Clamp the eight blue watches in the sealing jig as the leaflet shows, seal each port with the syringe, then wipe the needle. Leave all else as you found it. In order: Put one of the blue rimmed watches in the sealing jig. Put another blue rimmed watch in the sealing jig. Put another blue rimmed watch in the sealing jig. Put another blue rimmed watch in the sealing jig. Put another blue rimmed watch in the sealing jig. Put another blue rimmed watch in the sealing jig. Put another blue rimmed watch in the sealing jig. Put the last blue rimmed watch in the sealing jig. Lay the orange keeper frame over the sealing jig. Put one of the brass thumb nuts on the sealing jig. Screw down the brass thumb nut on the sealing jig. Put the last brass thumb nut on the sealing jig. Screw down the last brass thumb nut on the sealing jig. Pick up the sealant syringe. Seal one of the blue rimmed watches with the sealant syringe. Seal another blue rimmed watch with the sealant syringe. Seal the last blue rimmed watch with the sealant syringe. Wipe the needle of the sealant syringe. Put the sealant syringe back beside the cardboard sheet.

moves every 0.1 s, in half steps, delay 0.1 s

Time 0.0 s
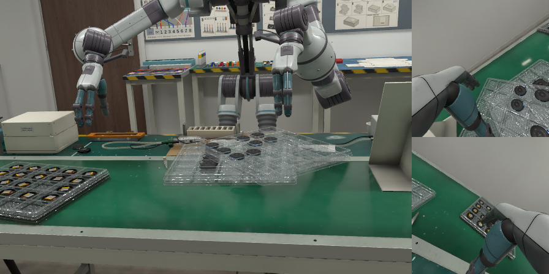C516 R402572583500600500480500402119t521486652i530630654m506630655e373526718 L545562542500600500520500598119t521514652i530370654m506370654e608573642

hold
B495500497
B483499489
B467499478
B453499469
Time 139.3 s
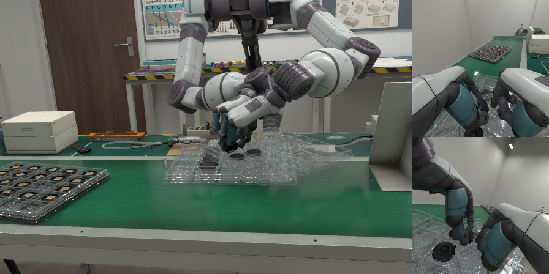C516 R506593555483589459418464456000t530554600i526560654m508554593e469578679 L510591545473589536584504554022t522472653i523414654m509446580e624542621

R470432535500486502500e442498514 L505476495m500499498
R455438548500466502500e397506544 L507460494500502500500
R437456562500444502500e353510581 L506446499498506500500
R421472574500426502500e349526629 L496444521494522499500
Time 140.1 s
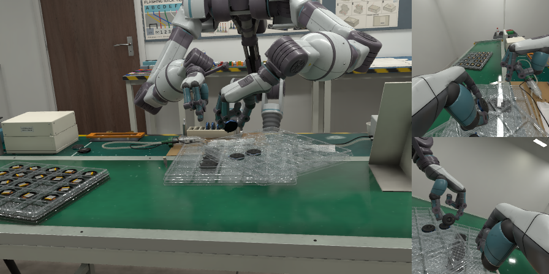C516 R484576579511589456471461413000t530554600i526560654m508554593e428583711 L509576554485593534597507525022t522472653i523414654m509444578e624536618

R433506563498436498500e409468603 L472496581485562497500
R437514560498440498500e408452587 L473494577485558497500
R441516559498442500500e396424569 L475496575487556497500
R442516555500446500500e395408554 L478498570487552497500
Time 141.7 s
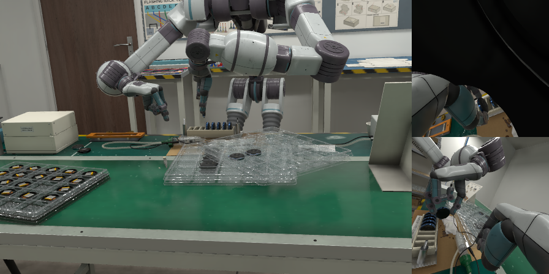C516 R453584612543589486563459434000t530554600i526560654m508554593e392563744 L487580633489599495494494400022t522472653i523414654m509444578e596543614

L493532526498516502500
L498524509
L500512500
hold
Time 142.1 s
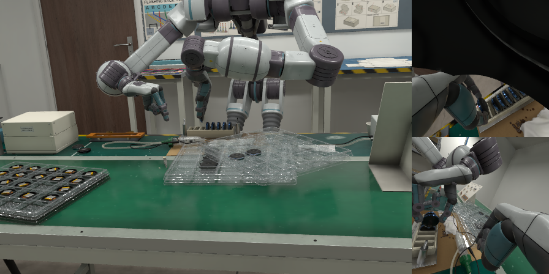C516 R453584612543589486563459434000t530554600i526560654m508554593e392563744 L485586638486599495483493402022t522472653i523414654m509444578e592546616

hold
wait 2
L502508498
L502514498500498500500
L502524500
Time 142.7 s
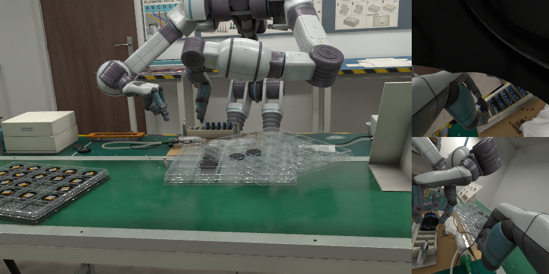C516 R453584612543589486563459434000t530554600i526560654m508554593e392563744 L486587638486599495484493402022t522472653i523414654m509444578e593547616

L500530502500498500500
L500532502
L500528500
L500520498
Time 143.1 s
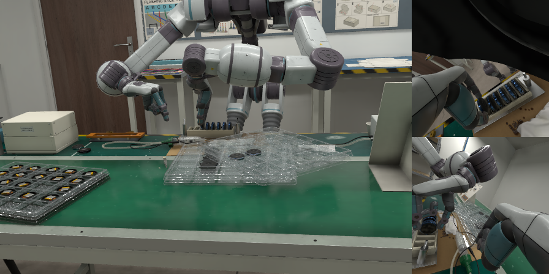C516 R453584612543589486563459434000t530554600i526560654m508554593e392563744 L486593638487599495485493401022t522472653i523414654m509444578e594549618

L500512500
hold
hold
hold
L500502500
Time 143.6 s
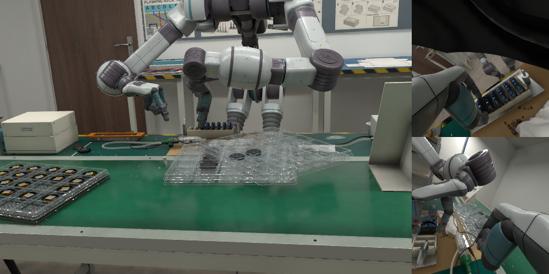C516 R453584612543589486563459434000t530554600i526560654m508554593e392563744 L486595638486599495485493401022t522472653i523414654m509444578e594550619

L500504500
L500506500
L500508500
L500508500
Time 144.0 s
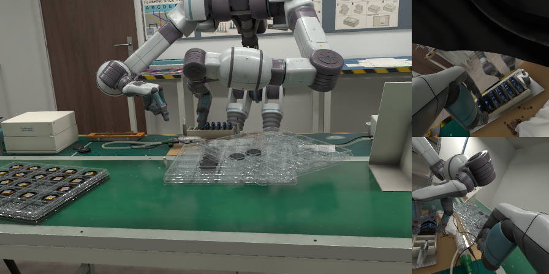C516 R453584612543589486563459434000t530554600i526560654m508554593e392563744 L486596638486599495485493401022t522472653i523414654m509444578e594551619

L500508500
L500500500
hold
hold
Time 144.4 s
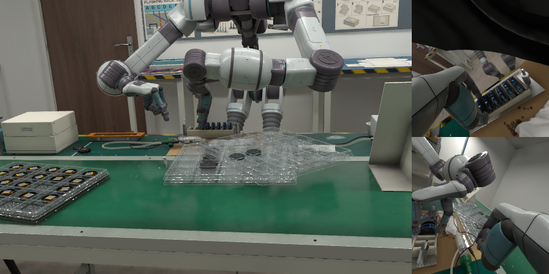C516 R453584612543589486563459434000t530554600i526560654m508554593e392563744 L486596638486599495485493401022t522472653i523414654m509444578e594551619

hold
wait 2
Lt501494499i500505499
L500500498t500499500i500500501
Lt500501500i500499500
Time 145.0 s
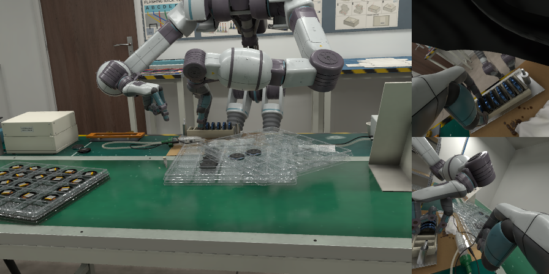C516 R453584612543589486563459434000t530554600i526560654m508554593e392563744 L486597638486599495485493401022t522472653i523414654m509444578e594551619

hold
Lt500501500i500499499
Lt500502500
Lt500503500i500497500
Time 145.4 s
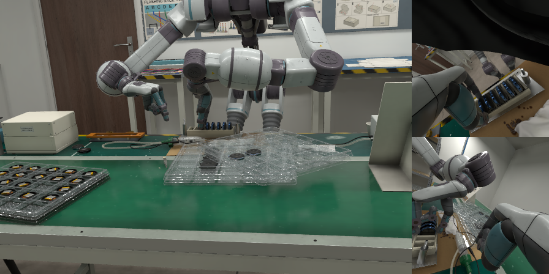C516 R453584612543589486563459434000t530554600i526560654m508554593e392563744 L486596638486599495485493401024t522473653i523413654m509444578e594551619

hold
hold
Li499498500m500501503
Lm500501507
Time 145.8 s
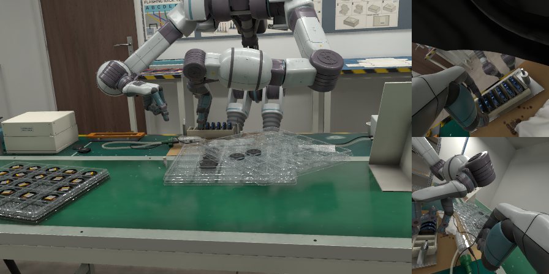C516 R453584612543589486563459434000t530554600i526560654m508554593e392563744 L486597638486599495485493401028t521476653i523410654m509444578e594551619

Li499498500m500500507
Lm500500508
Lm500500507
Lm500501506
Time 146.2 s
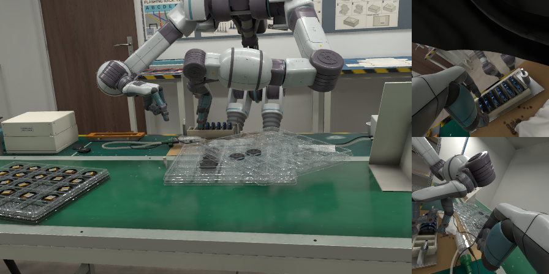C516 R453584612543589486563459434000t530554600i526560654m508554593e392563744 L486597638486599495485493401029t521476653i522408654m509445586e594551619

L500496500m500500504
L500490500
L502476500
L502456498500498500500
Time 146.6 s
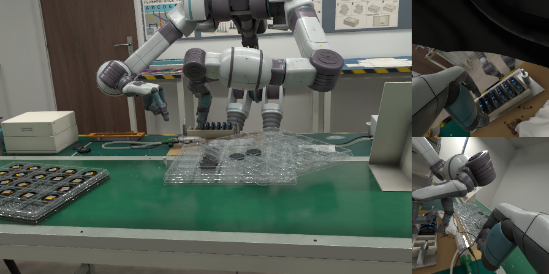C516 R453584612543589486563459434000t530554600i526560654m508554593e392563744 L486596638486599495485493401029t521476653i522408654m509446592e594551619

L507442482502488498500
L518442458505474493500
R502500500 L530452428506458491500t500499500
R504500497500502500500 L539466404509444486500t500495500i500504500m500500499
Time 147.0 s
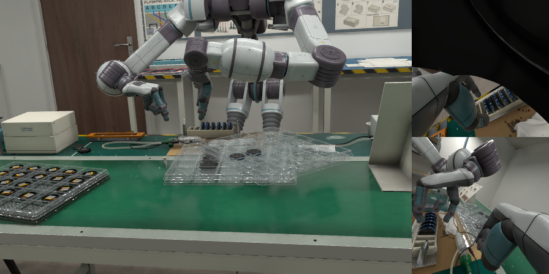C516 R453584612543589486563459434000t530554600i526560654m508554593e392563744 L487585634489599495494494400029t521476653i522408654m509446593e596547616

R517496484500514500500 L546474388511434483500t500500501i500499500m500500501e558470494
R538492466502530500500 L549476384511430483500t500497500i500503500m500500499e558468494
R555488452502542498500 L545478393509436486500t500502500i500499500m500500501
R562486446502548498500 L539484410507446486500t500501500
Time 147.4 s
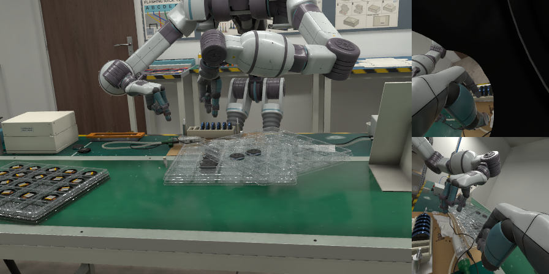C516 R457583609541589482556460428000t530554600i526560654m508554593e393563743 L497579612502600500537499407027t521474653i522409654m509446593e607541615

R564484446500550498500 L533486422506454489500i500499500
R566482445500550498500e570568465 L530486426504458491500
R566484443500552498500 L532490426504458491500i500501500
R567484441500554498500 L533490424507456492500
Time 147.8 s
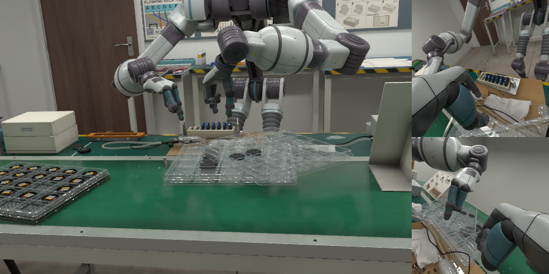C516 R469580597535589471529461413000t530554600i526560654m508554593e401571737 L504576595509599508567499426028t521475653i522409654m509446593e613537615

R569484437500556498500e619574432 L536496419509454492500
R577490429500558500500e604544413 L539504410511448496500t500499500
R586492421500560500500e592518391 L545510401514442499500
R596502413500560500500e586496374 L551516391516436501500
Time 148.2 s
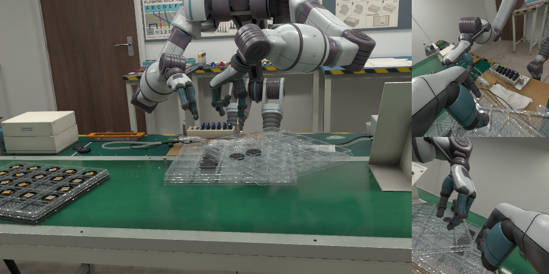C516 R483578584524589461493462408000t530554600i526560654m508554593e423585723 L512574579511598518588499453027t521475653i522409654m509446593e618535615

R603512407500558500500e581474359 L556520384516432501500
R607516404502556500500e580450346 L557522382517432503500
R605520405502554500500e588436343 L557522382517432503500
R592522413500548500500e606448372 L556524386517432503500
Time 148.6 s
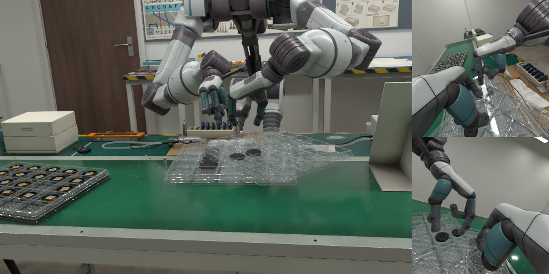C516 R503580565508589456456464418000t530554600i526560654m508554593e440581695 L522578556498594534600502499027t521474653i522409654m509446593e623534617

R579530428500542502500e623470411 L553524391517434503500
R554534454500528502500e596488451 L542530416513446501500
R530534475500514502500 L527536443506464501500
R506524491500506500500 L512538471502480500500
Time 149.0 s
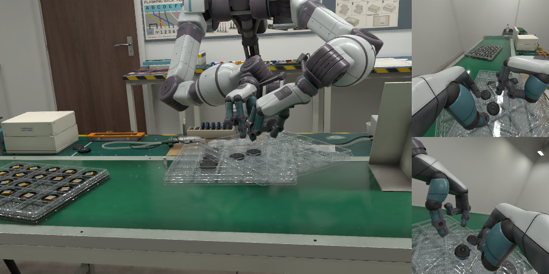C516 R519585550496590456435464433000t530554600i526560654m508554593e462574676 L532582534480589542591500543027t521474653i522409654m509446593e624534617

R500510498 L500528490
L498516500
hold
hold
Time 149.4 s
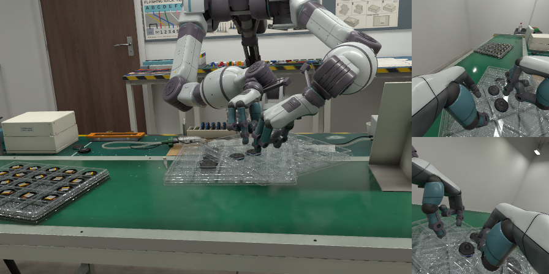C516 R519589549494590456433464435000t530554600i526560654m508554593e464574675 L533588530476588541586500550027t521474653i522409654m509446593e623537618

hold
R499512496 L498508500
R496522493 L498514498
R499524494 L498518498
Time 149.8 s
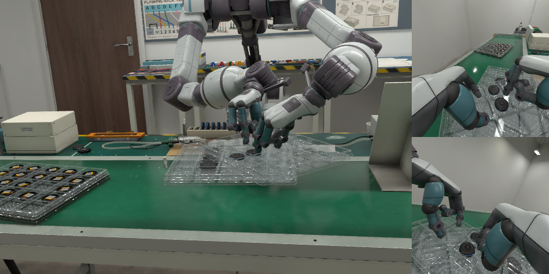C516 R519589549494590456433464435000t530554600i526560654m508554593e465574675 L534589530476588540586500550027t521474653i522409654m509446593e623537618

R499520496 L500516498
R504512499 L502512500
R504506499 L502508502e502496500
R508502498 L500506502
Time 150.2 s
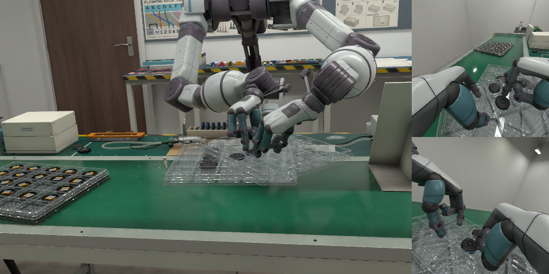C516 R519594548494590456433464435000t530554600i526560654m508554593e465575676 L534592530477588541586500550027t521474653i522409654m509446593e622538618

R510502498 L500504500
hold
Lt500501500
R496500499
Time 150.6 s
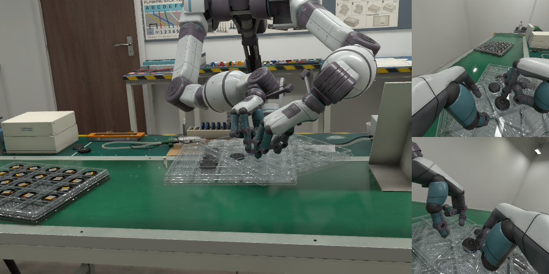C516 R521594548494590456433464435000t530554600i526560654m508554593e467575676 L534592530477588540586500550027t522474653i522409654m509446593e622537618

R492502500
R492504500
R496506501 Li499500501
hold
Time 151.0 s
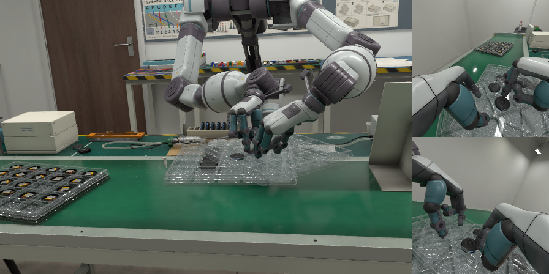C516 R520594548495590456433464435000t530554600i526560654m508554593e466575676 L534592530477588540586500550027t522475653i522409654m509446593e622537618

R500504502 Lt499500500
R501502504
R499502504
R500498502e493498497
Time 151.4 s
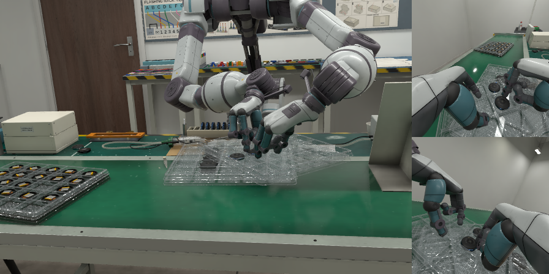C516 R520594548494590456433464435000t530554600i526560654m508554593e466575677 L534592530476588540586500550027t521475653i522410655m509446593e622537618

R500494500
R500486498 Li500499499
R500484498
hold
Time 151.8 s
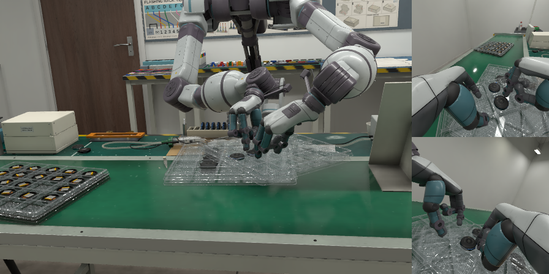C516 R519593549494590456433464435000t530554600i526560654m508554593e465575676 L534592530476588540586500550027t521475653i522410655m509446593e622537618

hold
R500500500
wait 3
R500506500 L500504500
R498510498 L500506500
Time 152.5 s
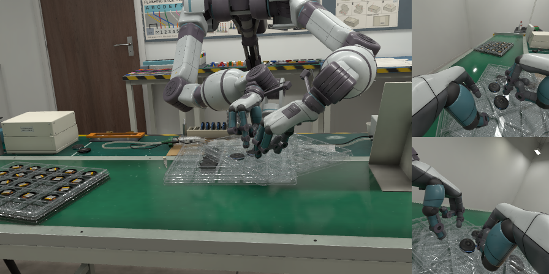C516 R519591549494590456433464435000t530554600i526560654m508554593e465575676 L534592530477588540586500550027t521475653i522409654m509446593e622537618

R498512498 Li499500501
R500512498
R500510500
R498508500
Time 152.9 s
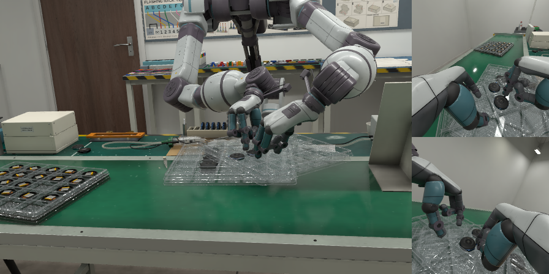C516 R519594549494590456433464435000t530554600i526560654m508554593e465575676 L534592530476588540586500550027t521475653i522410655m509446593e622537618

R498506500
R498506500
hold
hold
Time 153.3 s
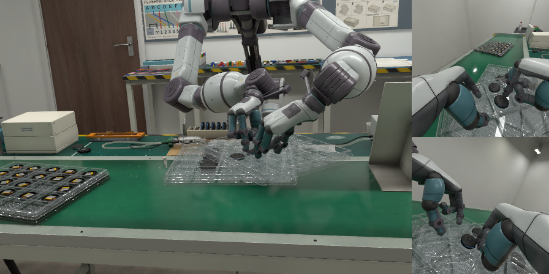C516 R519595549494590456433464435000t530554600i526560654m508554593e465576677 L534592530476588540586500550027t521475653i522410655m509446593e622537618

Li499499499
Lt499500499
hold
hold
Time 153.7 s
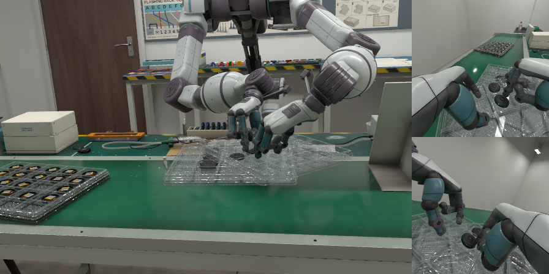C516 R519595549494590456433464435000t530554600i526560654m508554593e465576677 L534592530476588540586500550027t521475653i522409654m509446593e622537618

R502502500500504500500 L500506500
R506504501500508500500 Lt500495500i500504500m500500498
R513504501500512500500e518490486 Lt501490499i501509499m500501496
R515504503500516500500e518482478 L500508500t501489499i502510499
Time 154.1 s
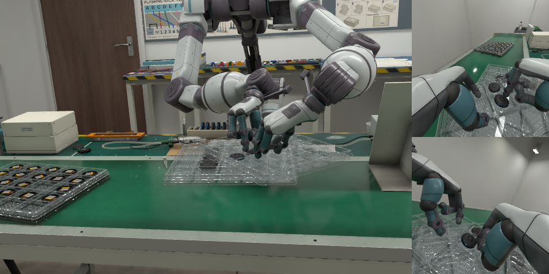C516 R519595549493589456431464437000t530554600i526560654m508554593e466576677 L533592530476588540586500550027t521475652i522410654m509446593e622537618

R515502501500518500500e521476471 Lt500493499i501509499m500500496
R516504501502520500500e524474468 Lt499496499i500506499m500500496
R516502497502520502500e526472466 Lt499498500i500503500m500500496
R515504493502518502500e528474470 Lt499499500i500502500m500500496
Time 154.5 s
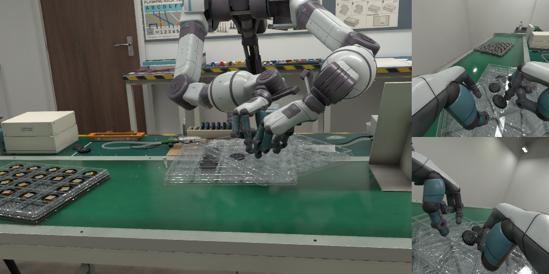C516 R522595550488589457424464446000t530554600i526560654m508554593e470572672 L533592530476588540586500550023t522472653i522411655m509446587e622537618

R514502489502514500500e527474474 Lt499500500i500501500
R512502487502512500500e526474476 Lt499501500i500500499m500499499
R511502485500508500500e518476478 Lt499502500m500500502
R511504483500504500500e512478479 Li499499500m500500503
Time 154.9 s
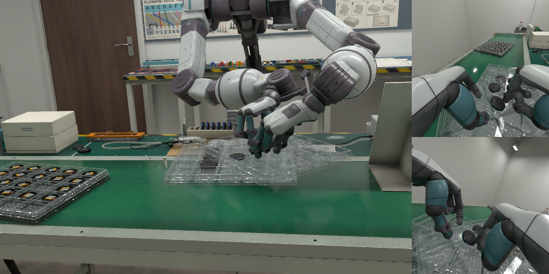C516 R524595548483590459419464455000t530554600i526560654m508554593e476566666 L533592530476588540586500550024t522472653i522410654m509446584e622537618

R507504484e505478483 Lt499501500i500501500m500500504
R505502487e503480483 Lt499498500i500503500m500500501
R506502491e499482486 Lm500499498
R505504493e497484486 Lt499499500m500500497
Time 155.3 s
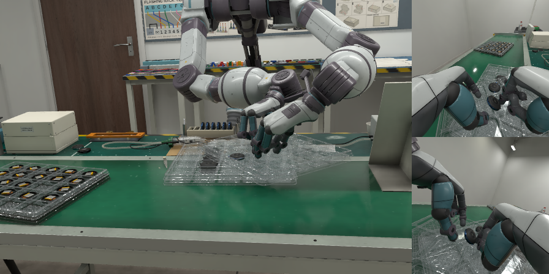C516 R526595546482589459418464456000t530554600i526560654m508554593e477562662 L533592530476588540586500550024t522472652i522410654m509446587e622537618

R503502493 Li500502500m500500497
Lt499500500m500500499
Lt499501500i500501500
Lm500500502
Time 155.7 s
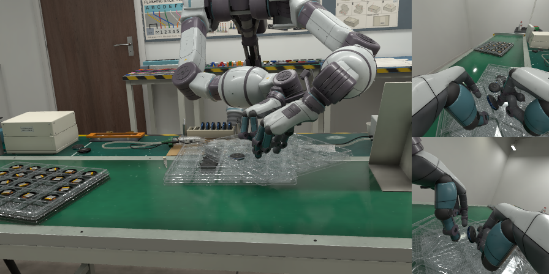C516 R527595545482589459418464456000t530554600i526560654m508554593e477560661 L533592530476588540586500550024t522472653i522410654m509446584e622537618

L500506502t499502500i500499500m500500503
L500504502m500500504
L500498502
L500492502m500500503
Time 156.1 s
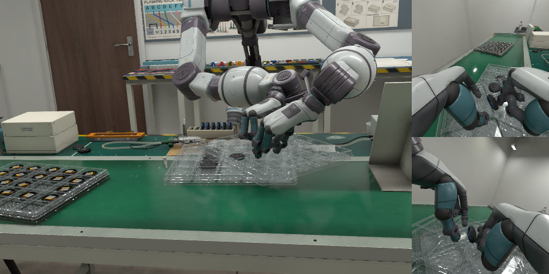C516 R527595545483589459418464456000t530554600i526560654m508554593e477560661 L533592530476588540586500550024t522472652i522410654m509446587e622537618

Ri500499499 L498486502t499503501i499498501m500500504
L495482507t500504501m500500504
L493482514502500500500i500498500
Ri500501500 L492488518t500502500i500499499
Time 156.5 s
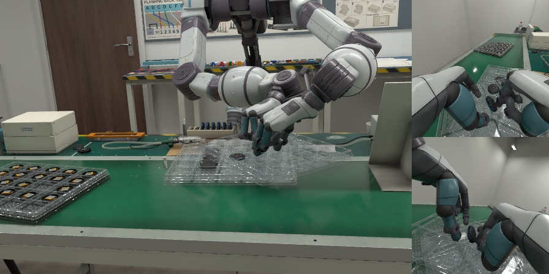C516 R527595545483589459418464456000t530554600i526559653m508554593e477560661 L533590531477588540586500550029t521476653i522408655m509446591e623537618

Ri500502501 L490498520t500499500i500500499
L492508518t500500499
Ri500501500 L493514514t500499500
L494516509
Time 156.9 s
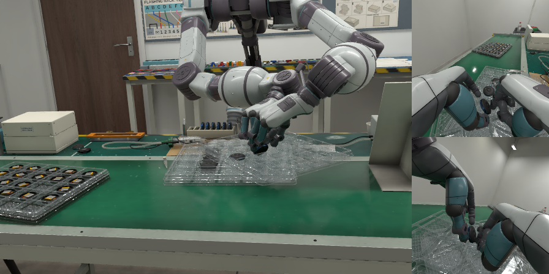C516 R527595545483589459418464456000t530554600i526560654m508554593e477560661 L531589535477588541586499550030t521477653i522407654m509446592e626537619

L495512507
Ri499501500
L500502500
hold
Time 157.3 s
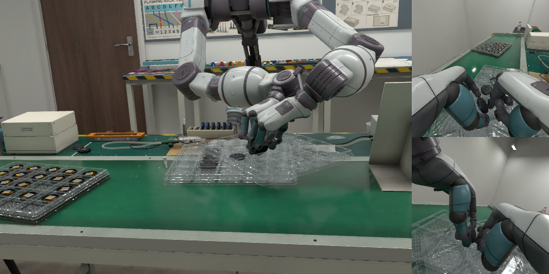C516 R527595545483589459418464456000t530554600i526559653m508554593e477560661 L530591536477588541586499550030t521476653i522407654m509446592e626539620

hold
Lt500498500
Lt500495500i500503501
hold
Lt500495500i501504500
Lt500496500i501506500
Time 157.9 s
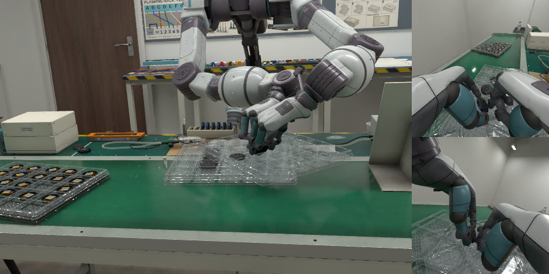C516 R527595545482589459418464456000t530554600i526559653m508554593e477560661 L530591536477588541586499550025t522472653i522409655m509446592e626539620

Lt500496500i500502500
Ri500502501 Lt500498499i500503499
Lt501494498i501507498m500500497
Ri500501500 Lt501489497i502512497m500501496
